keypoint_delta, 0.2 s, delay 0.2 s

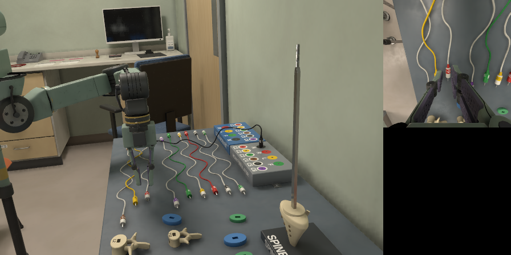R -152 406 871, 1 100 -8, 99 0 15, 19. Base. Camera 1221, -2 30 95, 100 6 0

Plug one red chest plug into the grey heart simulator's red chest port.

R501511500 B500500500
